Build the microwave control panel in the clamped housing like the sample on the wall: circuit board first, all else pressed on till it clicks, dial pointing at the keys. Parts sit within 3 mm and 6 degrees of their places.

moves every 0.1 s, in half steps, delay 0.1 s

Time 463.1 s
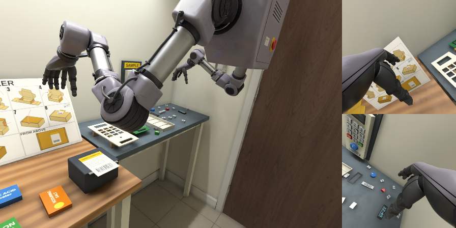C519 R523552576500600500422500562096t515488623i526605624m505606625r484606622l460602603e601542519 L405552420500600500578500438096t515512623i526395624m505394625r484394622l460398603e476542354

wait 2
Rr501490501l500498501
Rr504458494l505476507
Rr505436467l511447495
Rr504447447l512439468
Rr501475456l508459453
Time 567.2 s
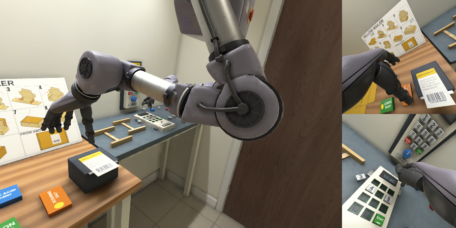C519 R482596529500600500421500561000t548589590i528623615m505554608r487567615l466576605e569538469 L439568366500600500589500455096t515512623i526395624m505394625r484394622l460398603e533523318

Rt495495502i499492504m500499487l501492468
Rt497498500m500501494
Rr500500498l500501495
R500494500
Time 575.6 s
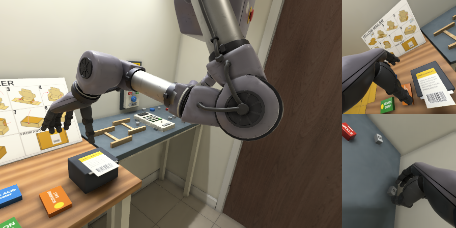C519 R548607606533593518450500587034t515522624i523572626m505571625r489540566l473537559e568521510 L439568366500600500589500455096t515512623i526395624m505394625r484394622l460398603e533523318

R500516500t500502500i500498500m500499500
R499512498t500505500i499494500m500495500
R500506500t500508500m500492500
Rt500505500i499494500m500496500
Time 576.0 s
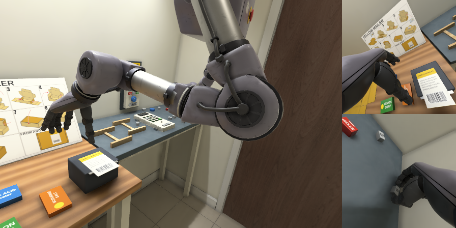C519 R548610606533593518451500587029t515525624i522568626m505569625r489540566l473537559e563523510 L439568366500600500589500455096t515512623i526395624m505394625r484394622l460398603e533523318

R500502500t500504500i499494500m500496500
Rt500501500i500499500m500499500
Rt500505499i500498499m500498500r500500499l500500499
R500496500t501508498i500498499m500498499r500500497l500500497
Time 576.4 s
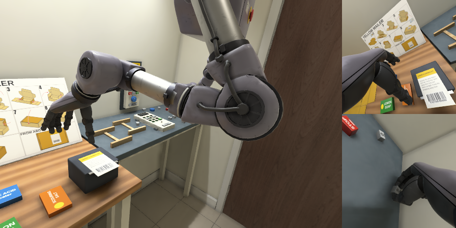C519 R548610607533593518451500587022t515528625i522564626m505565625r489540566l473537559e562523510 L439568366500600500589500455096t515512623i526395624m505394625r484394622l460398603e533523318

R499480498t501509498i500496499m500496499
R494460492500504500500i500495499r500500497
R478444466500514500500r500500497l500500498
R456440437500526500500l500500498
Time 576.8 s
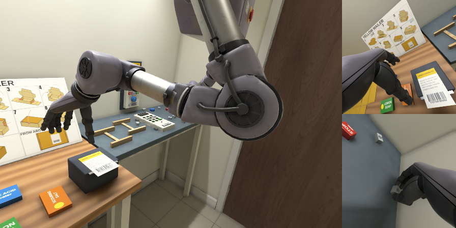C519 R548606606533593518452500588020t515529624i522565626m505564625r489540563l473537557e569521510 L439568366500600500589500455096t515512623i526395624m505394625r484394622l460398603e533523318

R438460413500536500500r500500497l500500498
R425484397500542500500
R422500390498544501500r500501498l500501498
R424502393498544501500
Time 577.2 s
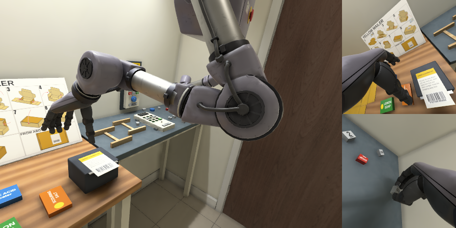C519 R534597585536593509478499598020t515529624i522564626m505564625r489540559l473537554e574527499 L439568366500600500589500455096t515512623i526395624m505394625r484394622l460398603e533523318

R425500395499546498500
R424500393499546498500r500501498l500501499
R422502390499546498500
R423502392499544498500
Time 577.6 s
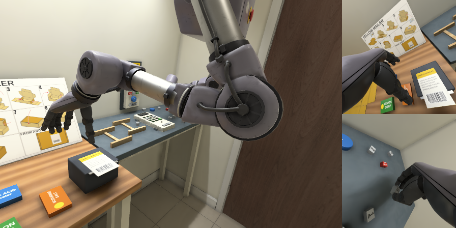C519 R518597562537593497511499599020t515529624i522564626m505564625r488542558l473539553e557537485 L439568366500600500589500455096t515512623i526395624m505394625r484394622l460398603e533523319

R420502391497544499500
R421502392497544499500
R423504392497544499500
R427508396499542498500
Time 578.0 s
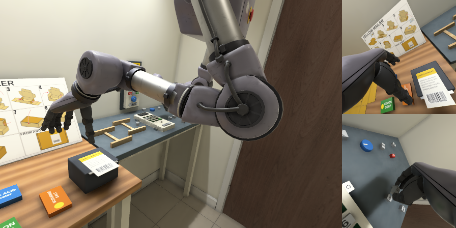C519 R502597539533593484543500590020t515529624i522564626m505564625r488542557l472539552e537540472 L439568366500600500589500455096t515512623i526395624m505394625r484394622l460398603e533523319

R441516418499534498500
R460522444498524501500
R481520472498512501500
R493514490
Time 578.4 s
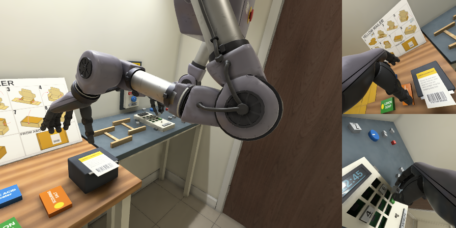C519 R491601523529593477562500579020t515529624i522564626m505564625r488542557l472539552e526539466 L439568366500600500589500455096t515512623i526395624m505394625r484394622l460398603e533523318

R498508501
R501504502
R500504500
hold
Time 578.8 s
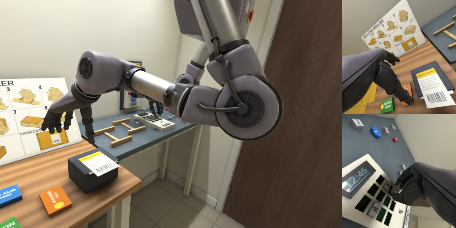C519 R491602523529593477562500578020t515529624i522564626m505564625r488542557l472539552e525539467 L439568366500600500589500455096t515512623i526395624m505394625r484394622l460398603e533523318

hold
hold
R500504500499500494500
R500508500497498490500t501505499i500497499m500497499
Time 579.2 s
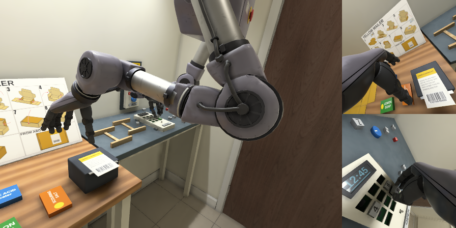C519 R491603523530593477562500578020t515529624i522564626m505564625r488542557l472539552e525538467 L439568366500600500589500455096t515512623i526395624m505394625r484394622l460398603e533523318

R500510500499498494500t500502500i500499500m500499500
R500510500t500499500i500501500m500501500
R500510500
R500508500t500499500i500501500m500501500
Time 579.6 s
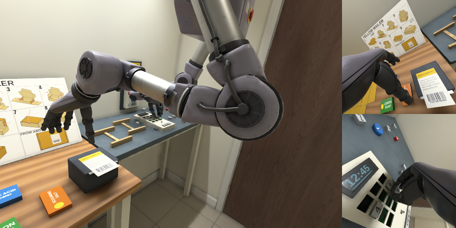C519 R491605523534591476561498579022t515527625i522565625m505565625r488542557l472539552e522538468 L439568366500600500589500455096t515512623i526395624m505394625r484394622l460398603e533523318

Ri500502500m500502500
Rt500498500i500505501m500504500
Rt500497500i501507501m500504500
R499504498t500496499i501508501
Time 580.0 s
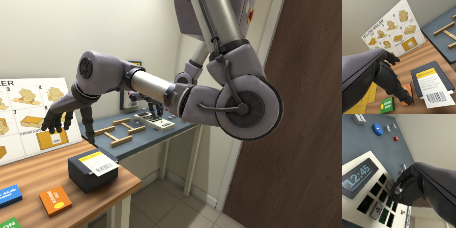C519 R491605523534591477562497579026t515525625i522565625m505568625r488542557l472539552e522538468 L439569366500600500589500455096t515512623i526395624m505394625r484394622l460398603e533523318

R500494500499498503500t500498500i501509501
R503484501502498504500i501509501
R504484503502500504500t500501500i500503500r500499502l500499501
Ri500498500r500499505l500499504
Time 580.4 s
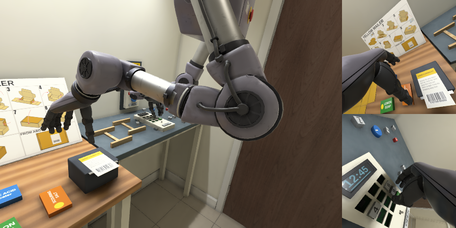C519 R491602523532592478561498579033t515523625i523574626m505570626r488542557l473539552e524538467 L439568366500600500589500455096t515512623i526395624m505394625r484394622l460398603e533523318

R500500500i500496500r500498506l500499505
Rr500499506l500499505
R503500501502500504500r500499504
R509500504514500518500r500500503l500500502
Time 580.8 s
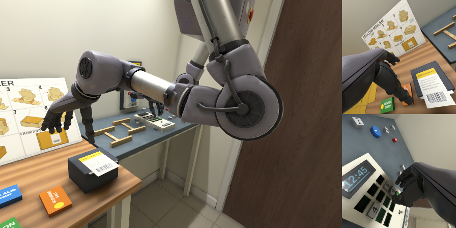C519 R491602523532592477561498579031t515524624i523570626m505570626r489540564l473538558e524538467 L439568366500600500589500455096t515512623i526395624m505394625r484394622l460398603e533523318

R519500510525500534500
R526502511529500541500l500500501
R524504512529500541500
R513510507518500526500
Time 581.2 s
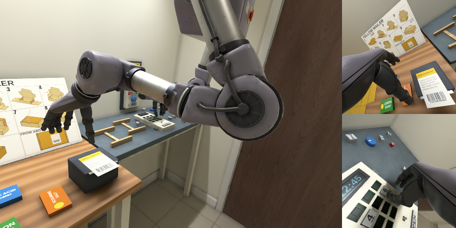C519 R494603526505600496562500579030t515524624i523570626m505570626r489540566l473538559e542542460 L439568366500600500589500455096t515512623i526395624m505394625r484394622l460398603e533523318

R505514502
R502516499503500501500
R505520497
R506520495t503501501
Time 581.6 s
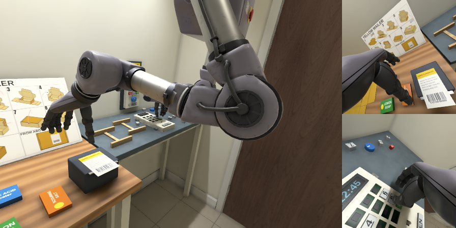C519 R494604527499600500561500579031t513523624i523570626m505570626r489540566l473538559e545542458 L439568366500600500589500455096t515512623i526395624m505394625r484394622l460398603e533523318

hold
Rt504502501
hold
R504518495t505502501
R503504496
R502490499i500499500m500499500
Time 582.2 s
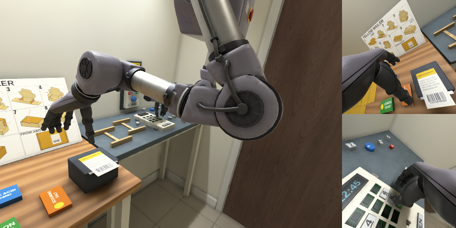C519 R495604526499600499561501579031t514524625i523570626m505570626r489540566l473538559e545542458 L439569366500600500589500455096t515512623i526395624m505394625r484394622l460398603e533523318

R503482501t503502500
R512478505502498499500t500500499
R545486508500492500500t498500500
R578492511499488498500t497499500
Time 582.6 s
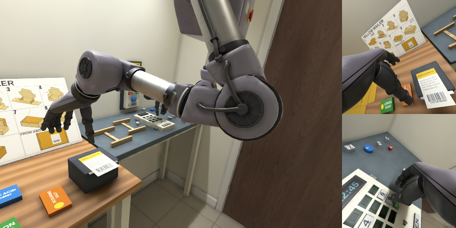C519 R496601527500600500561500579028t518526625i522569626m505569626r489540566l473538559e546542458 L439568366500600500589500455096t515512623i526395624m505394625r484394622l460398603e533523318

R600496515499486498500t498499500
R611500518500484500500
R614508519500482500500
R610514517500482500500
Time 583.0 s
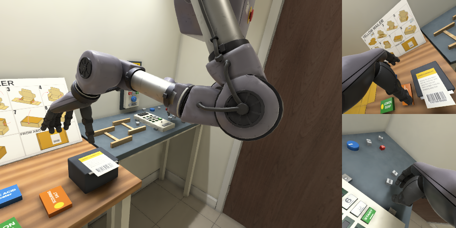C519 R519600530500600500551500586029t515525625i522569626m505569626r489540566l473538559e576537462 L439568366500600500589500455096t515512623i526395624m505394625r484394622l460398603e533523318

R581518512500488500500
R554522508500492500500
R524520503
R509516500
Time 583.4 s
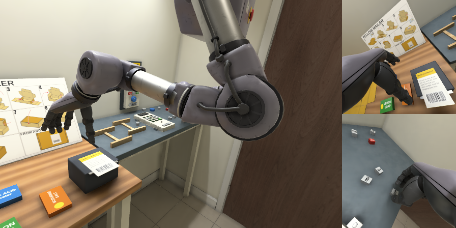C519 R535604533500600500543500590029t515525625i522569626m505569626r489540566l473538559e589531465 L439568366500600500589500455096t515512623i526395624m505394625r484394622l460398603e533523318

R500510500
R498504501
R500502500
hold
